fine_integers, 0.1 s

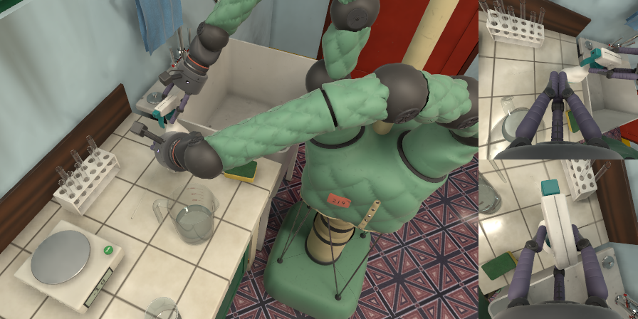R 230 -561 215, 49 -34 -80, 15 -87 47, 42. L 369 -510 247, -33 -75 -57, -68 -24 70, 2. Camera 776 -122 865, -57 -24 -78, -40 92 1
23001,-56124,21531,26012,3746,6427,4218,36883,-50956,24736,19323,-10145,829,193

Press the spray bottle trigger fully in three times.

23361,-57650,23427,26013,3602,6501,3302,36907,-50937,24731,19323,-10147,830,4209
